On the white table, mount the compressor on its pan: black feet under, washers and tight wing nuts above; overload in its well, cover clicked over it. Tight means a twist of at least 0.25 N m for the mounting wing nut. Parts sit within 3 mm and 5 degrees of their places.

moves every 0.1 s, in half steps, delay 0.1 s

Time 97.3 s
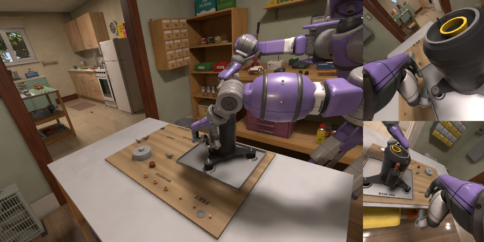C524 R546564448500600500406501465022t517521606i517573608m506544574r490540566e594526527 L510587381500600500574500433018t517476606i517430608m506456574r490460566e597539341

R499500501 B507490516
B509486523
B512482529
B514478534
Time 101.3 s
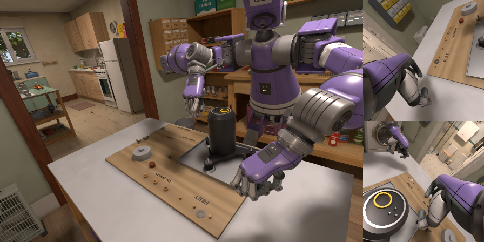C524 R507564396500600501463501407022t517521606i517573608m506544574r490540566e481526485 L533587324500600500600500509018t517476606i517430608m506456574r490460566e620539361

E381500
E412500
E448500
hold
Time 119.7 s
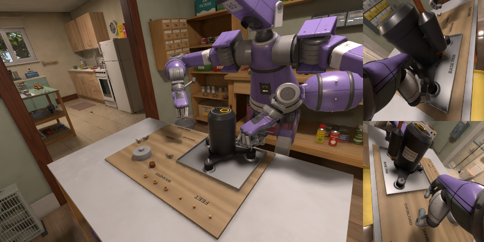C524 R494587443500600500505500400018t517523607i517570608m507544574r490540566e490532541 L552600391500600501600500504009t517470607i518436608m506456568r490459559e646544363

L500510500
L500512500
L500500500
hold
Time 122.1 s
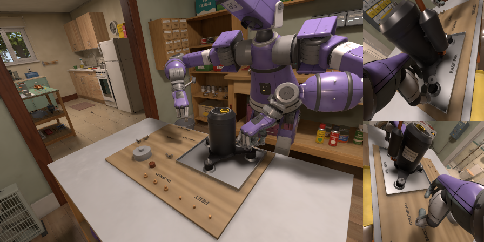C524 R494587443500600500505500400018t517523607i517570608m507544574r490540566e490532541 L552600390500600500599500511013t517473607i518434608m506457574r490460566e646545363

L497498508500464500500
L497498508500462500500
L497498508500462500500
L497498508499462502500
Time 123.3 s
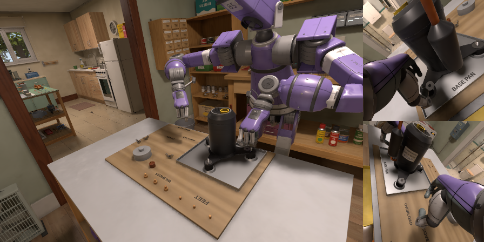C524 R494587443500600500505500400018t517523607i517570608m507544574r490540566e490532541 L551598394500600500577500564022t516479607i517428608m506457574r490460566e631554364

hold
L499512504499500502500
L495526507497500503500
L495532507497500503500
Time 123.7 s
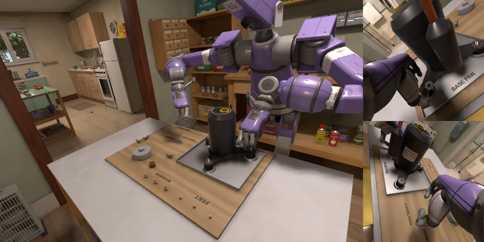C524 R494587443500600500505500400018t517523607i517570608m507544574r490540566e490532541 L551600395499600499577501564022t516479607i517428608m506457574r490460566e631555365

L499530504
L500520500
L501510498
L501502498
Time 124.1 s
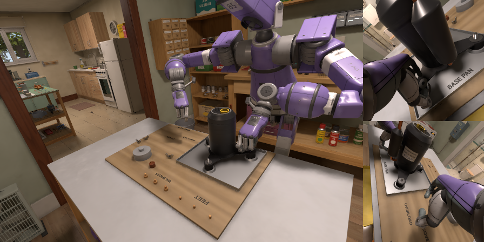C524 R494587443500600500505500400018t517523607i517570608m507544574r490540566e490532541 L550605395498600498577503564022t516479607i517428608m506457574r490460566e631558366

hold
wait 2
L500502500
hold
L500504500
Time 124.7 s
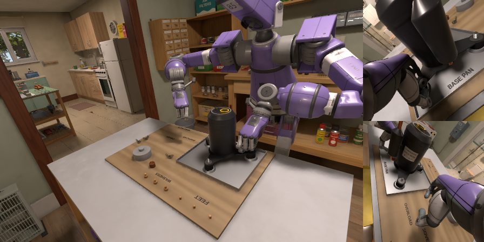C524 R494587443500600500505500400018t517523607i517570608m507544574r490540566e490532541 L550606395498600498577503564022t516479607i517428608m506457574r490460566e632558366

hold
L500504500t500499499i500501500
Lt501493500i501506501
Lt501488500i501511501
Lt500498500i500501500m500500499r500500499
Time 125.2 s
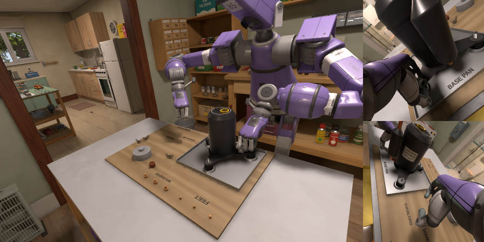C524 R494587443500600500505500400018t517523607i517570608m507544574r490540566e490532541 L550606395498600498577503564016t517475607i517431607m506457574r490460566e632559366

L502502501t500498499i500501499m500500497r500500497
Lt500499499i500501499
Lt500498499m500500497r500500497
Lt500498499i500503500m500500497r500500497
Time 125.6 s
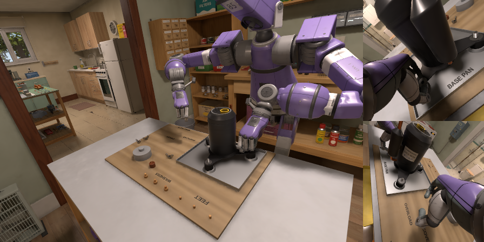C524 R494587443500600500505500400018t517523607i517570608m507544574r490540566e490532541 L550606395498600498577503564010t517471606i518435607m506457571r490460563e632559366

Lt500497499m500500497r500500497
L500502500t501497499m500500497r500500497
Li501503499m500500497r500500497
Lm500500497r500499498
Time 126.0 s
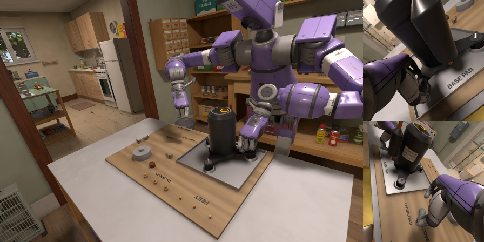C524 R494587443500600500505500400018t517523607i517570608m507544574r490540566e490532541 L550606395498600498577503564009t517470606i518435607m506457567r490459560e632559366

Lt500497499m500499498
Lr500499499
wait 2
L500488500501500498500
L500472500
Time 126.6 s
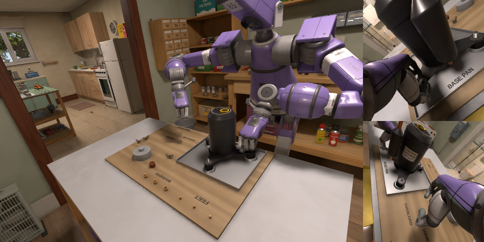C524 R494587443500600500505500400018t517523607i517570608m507544574r490540566e490532541 L550606395498600498577503564010t518470606i518435607m506456565r490458558e632559366

L501464496503500497500
L505468491
L511480483
L513490477
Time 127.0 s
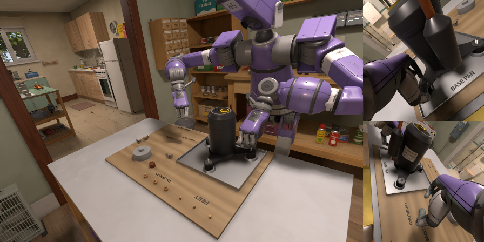C524 R494587443500600500505500400018t517523607i517570608m507544574r490540566e490532541 L551600394500600500577500564010t518470606i518435607m506456565r490458557e632556365

L510498484
L504500495
hold
hold
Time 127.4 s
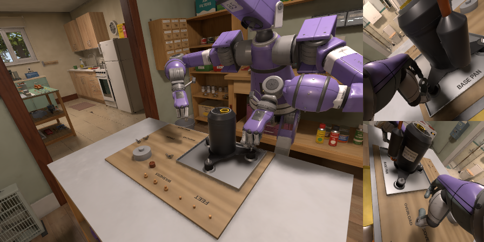C524 R494587443500600500505500400018t517523607i517570608m507544574r490540566e490532541 L553598391500600500577500564010t518470606i518435607m506456565r490458557e635554365

L500502500
L500506500
L500510500
L500512500
L500512500
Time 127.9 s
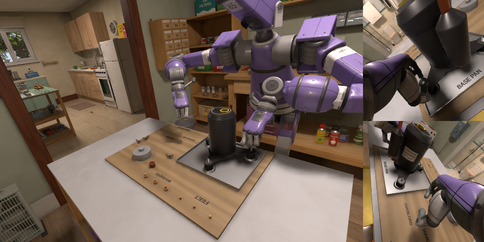C524 R494587443500600500505500400018t517523607i517570608m507544574r490540566e490532541 L553600391500600500577500564010t518470606i518435607m506456565r490458557e636554365

L500510500
L500510500
L500510500
L500510500
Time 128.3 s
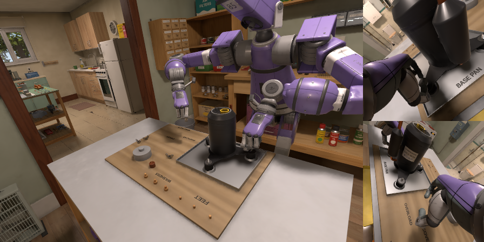C524 R494587443500600500505500400018t517523607i517570608m507544574r490540566e490532541 L553602391500600500577500564010t518470606i518435607m506456565r490458557e636556365

L500510500
L500510500
L501510498e500496500
L501508498
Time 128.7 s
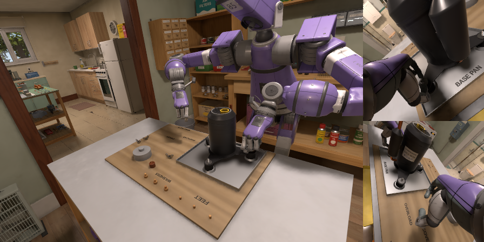C524 R494587443500600500505500400018t517523607i517570608m507544574r490540566e490532541 L553604391500600500577500564010t518470606i518435607m506456565r490458557e636557366

L500504500
hold
hold
Lt500498499i500503499
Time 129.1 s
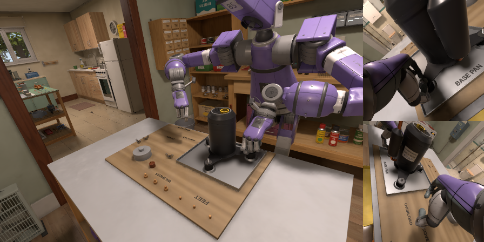C524 R494587443500600500505500400018t517523607i517570608m507544574r490540566e490532541 L553605391500600500577500564010t518470606i518435607m506456565r490458557e636556366

Lt500499500i500501500
Lt500501500i500499500
Lt500502500i500498500
Lt500503500i500497500
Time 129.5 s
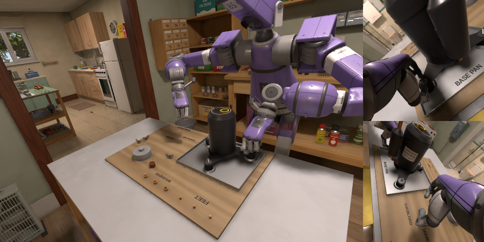C524 R494587443500600500505500400018t517523607i517570608m507544574r490540566e490532541 L553605391500600500577500564010t518471606i518435607m506456565r490458557e636556366

Lt499505500i499496500m500501504r500501504
Lm500500506r500501506
Lm500500506r500501506
Lm500500505r500500504
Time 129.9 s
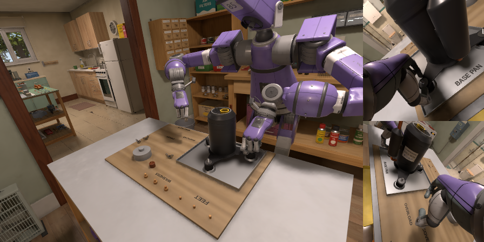C524 R494587443500600500505500400018t517523607i517570608m507544574r490540566e490532541 L553605391500600500577500564017t517475606i517431607m506456568r490459561e636556366

Lr500500503
Lm500500502
hold
Lm500500501
hold
Rt500498504i499504505m499500504
Rt501489513i500515514m499504522
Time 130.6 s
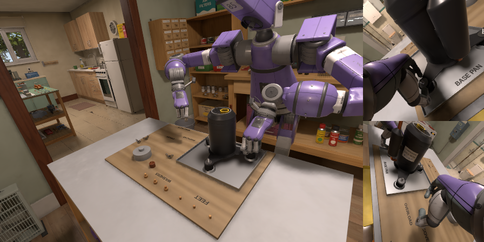C524 R494587443500600500505500400018t517523607i517570608m507544574r490540566e490532541 L553605391500600500577500564018t517476606i517430607m506456574r490459566e636556366

Rt500476517i501527516m498527543
Rt499471512i506528510m499552544
Rt499476504i506518502m500551526
Rt498488499i505508499m503537507
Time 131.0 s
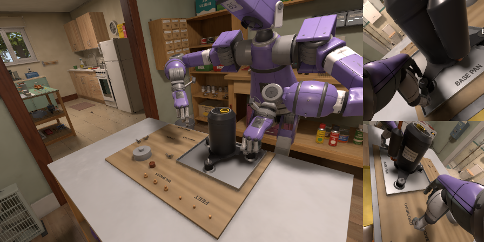C524 R494587443500600500505500400068t517501624i518598625m504569619r490540566e490532541 L553605391500600500577500564018t517476606i517430607m506456574r490459566e636556366

Rt498495499m502517500
hold
R497500501t499504501i501494501m500498499 L500496500
R484502503500496500500t500510501i500489501m500490499 L501478498
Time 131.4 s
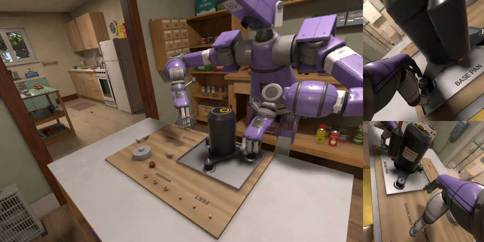C524 R494587443500600500505500400096t515488623i523606624m506606626r490540566e490532541 L553605391500600500577500564018t517476606i517430607m506456574r490459566e636556366

R468506505500492500500t500515501i500486501m500489500 L500458494501502498500
R457508506500490500500t500513500i500488500m500487500 L494442476501510498500
R449510507500488500500t500511500i500489500m500487500 L490430456500518500500
R443512509500486500500t500512500i500489500m500488500 L491432437500524500500
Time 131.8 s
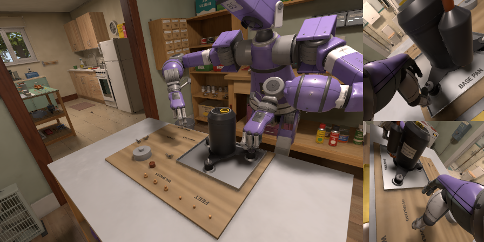C524 R488588444500600500510500400074t515503624i523590626m506593625r490540566e490532541 L552597389500600500579500562018t517476606i517430607m506456574r490459566e637552364

R439512510500484500500t500514500i500489500m500488500 L496438424500526500500
R435512510500484500500t500512500i500488500m500488500 L513450417500518500500
R433512510500484500500t500510500i500489500m500488500 L536462419
R435512510499484502500t500502500i500494500m500495500 L559480430500494500500e577464515
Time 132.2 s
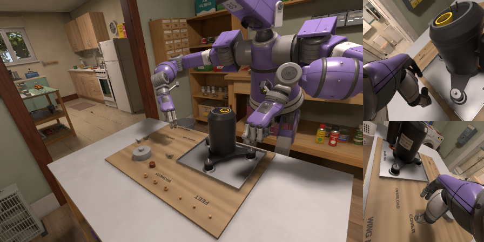C524 R475591446501600500521500402044t515518624i523576626m506577625r490540566e489533538 L552584374501600500587500548018t517476606i517430607m506456574r490459566e646541363

R434512512499484502500t500502500i500497500m500496500 L576494438500484500500
R432512511499484502500t500502499i500497499 L581502447500478500500
R432512511500484500500t501515497i499491498m500492498r500501498 L577504452500478500500
R435512510502484501500t500501500i500499500m500499500r500500501 L558502464500484500500
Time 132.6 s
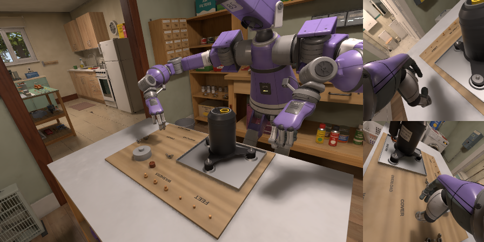C524 R461593448500600500532499405032t515522624i523569625m506570625r490540566e487537533 L567582360500600500583500556018t517476606i517430607m506456574r490459566e663535367

R433512510501484503500t501510498i500496499m500495498r500500499 L539502474500488500500
R435514508499484502500t499494501i501505501m500503501r500500501 L522502487
R442514509500486500500m500503501
R450514507502488501500 L500500500
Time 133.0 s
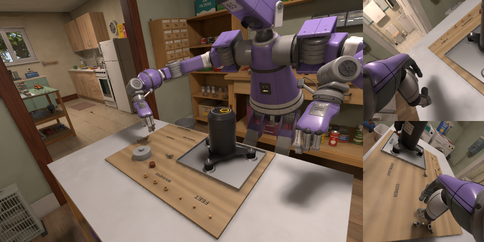C524 R447596450500600499543499410020t516530623i523565624m506566624r490540565e484541522 L577582354500600500577500564018t517476606i517430607m506456574r490459566e671532372

R459516506501492503500
R475522506501494503500
R486522503
R495514502
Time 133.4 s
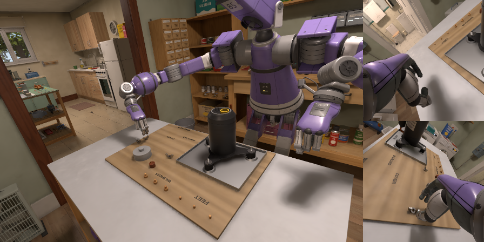C524 R438599452500600500550500413030t514524624i524569625m506569625r490540566e482543512 L577582354500600500577500564018t517476606i517430607m506456574r490459566e671532372

hold
R500500500500500500500
hold
hold
R505516504e501498509
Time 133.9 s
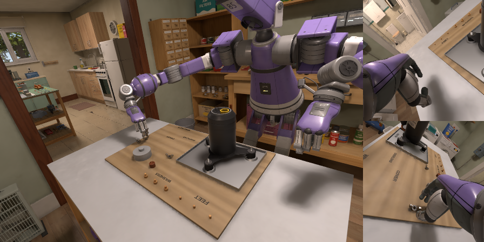C524 R437601452500600500550500413030t514524624i524569625m506569625r490540566e482544511 L577582354500600500577500564018t517476606i517430607m506456574r490459566e671532372

R510532508
R508538507
R504534501
R502522501
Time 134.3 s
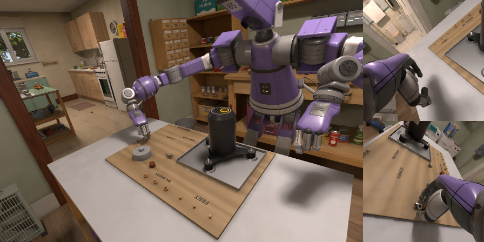C524 R439607453500600500550500413030t514524624i524569625m506569625r490540566e483545512 L577582354500600500577500564018t517476606i517430607m506456574r490459566e671532372

hold
R500502500
R500502500t501502500i500497500m500497500
Rt501504500i500495500m500495500
Rm500495500
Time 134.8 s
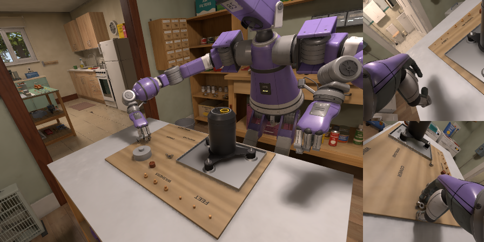C524 R439609453500600500550500413030t515524624i524569625m506569625r490540566e483546512 L577582354500600500577500564018t517476606i517430607m506456574r490459566e671532372

Rt500503501i500494500m500495500
Rt500503501i500494500m500495500
Rt500504500i500494500m500495500
Rt500505500i500494500m500495500
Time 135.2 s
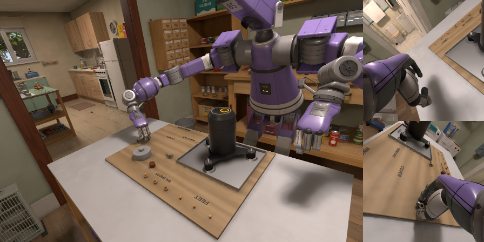C524 R439609453500600500550500413019t515529625i524562626m506562625r490540566e483546512 L577582354500600500577500564018t517476606i517430607m506456574r490459566e671532372

Rt500506500i500494500m500495500
Ri500494500m500495500
Rt500507500i500494500m500495500
Rt500506498i499498499m500498499
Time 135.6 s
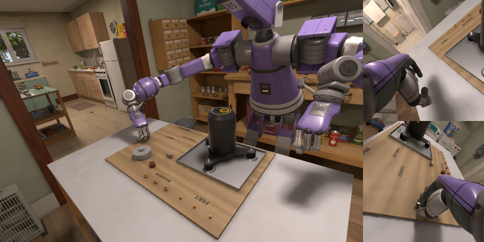C524 R439609453500600500550500413010t515531625i524556626m506556626r490540566e483546512 L577582354500600500577500564018t517476606i517430607m506456574r490459566e671532372

Rt501512496i498496498m500497498r500500499
Rt501517494i498494497m499495496r500500497
Rt501518494i498493497m499493496
Rt501516495r500500497
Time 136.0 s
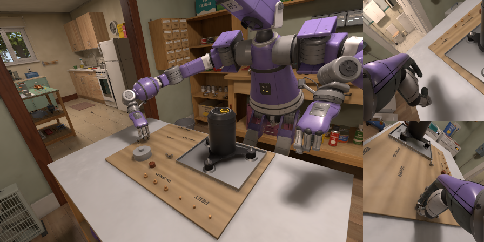C524 R439609453500600500550500413007t515533625i524555626m506556625r490541565e483546512 L577582354500600500577500564018t517476606i517430607m506456574r490459566e671532372

Rr500500497
hold
Rr500500497
hold
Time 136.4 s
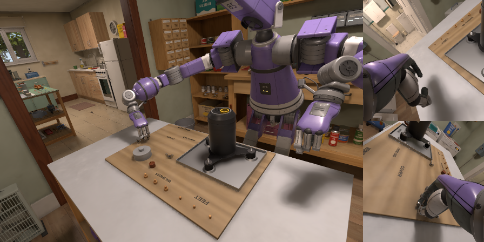C524 R439609453500600500550500413007t515533625i523555626m506556625r490541561e483546512 L577582354500600500577500564018t517476606i517430607m506456574r490459566e671532372

Rr500501497
hold
R501498498
R501478496r500501498
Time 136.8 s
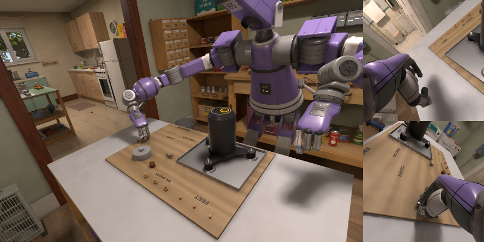C524 R439609453500600500550500413007t515533625i523555626m506556625r490542557e483546512 L577582354500600500577500564018t517476606i517430607m506456574r490459566e671532372

R508458490500496500500t501513496m500494498
R528454470500484500500t501511497i499494498m500495498r500501499
R549462448500472500500
R563472433500464500500r500501500
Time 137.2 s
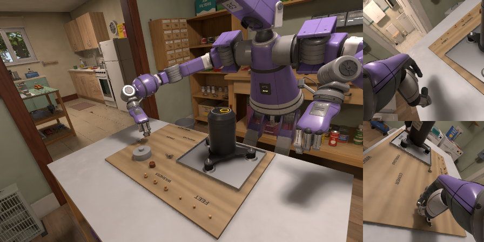C524 R443601449500600500557500418007t515533625i524555626m506556625r490543556e482544512 L577582354500600500577500564018t517476606i517430607m506456574r490459566e671532372

R566480430500462500500e495496456
R564482430501462498500e498494448
R566482430499462497500
R569482427499464497500
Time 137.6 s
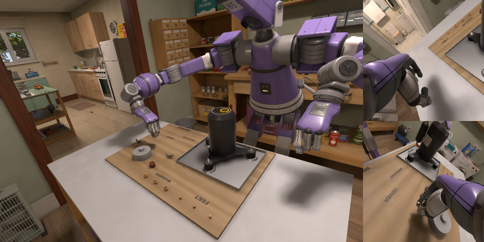C524 R457597434500600500577500436007t515533625i524555626m506556625r490543556e481543504 L577582354500600500577500564018t517476606i517430607m506456574r490459566e671532372

R572482424500468500500
R575484423500474500500
R577486424500482500500e508496443
R575488423500492500500e510496450
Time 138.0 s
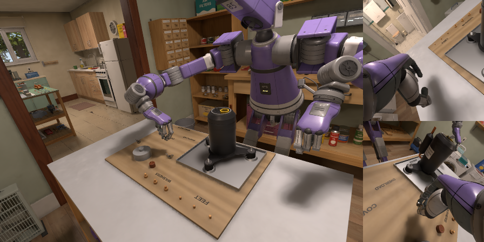C524 R472593418500600500589500455007t515533625i524555626m506556625r490543556e482543491 L577582354500600500577500564018t517476606i517430607m506456574r490459566e671532372

R577490424500500500500e511500453
R581494423498508499500e511506457
R579492424498518499500e511504464
R581496425500524500500e513506464
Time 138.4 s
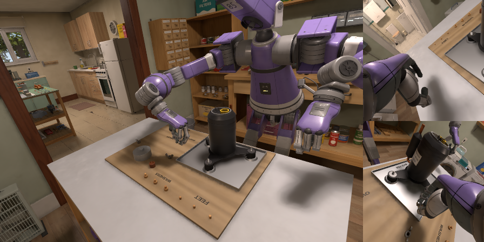C524 R489591402500600500588500453007t515533625i524555626m506556625r490543556e485543481 L577582354500600500577500564018t517476606i517430607m506456574r490459566e671532372

R581498425500526500500e514504462
R575498427498526499500t501513496m500494497
R571500434498524499500t501515495i499493497m500493496
R551512455498518499500
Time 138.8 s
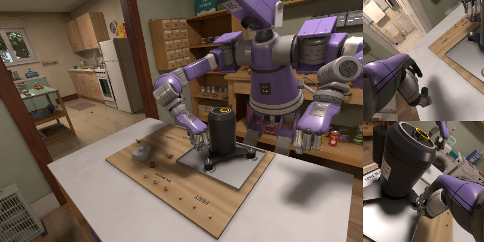C524 R506591386500600500578500437007t515533625i524555626m506556625r490543556e488544472 L577582354500600500577500564018t517476606i517430607m506456574r490459566e671532372

R526524475i498493497
R510520491
R501508498500502500500t500511497i498495498m499495498
hold
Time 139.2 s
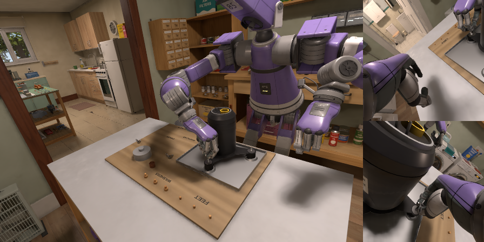C524 R511594381500600500574500433007t515533624i524555625m506556625r490543556e490546468 L576582354500600500577500564018t517476606i517430607m506456574r490459566e671532372

R500500500
R500500500t501511497
R500504500
R500510500
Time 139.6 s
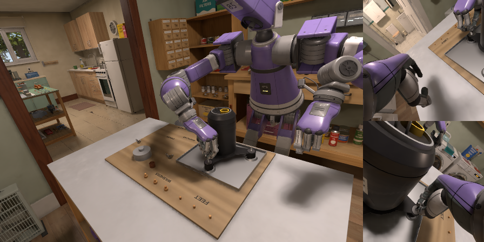C524 R511594381500600500574500432007t514533625i523555625m506556625r490543556e490546468 L577582354500600500577500564018t517476606i517430607m506456574r490459566e671532372

R500512500
R500512500
R500510500
R502510501
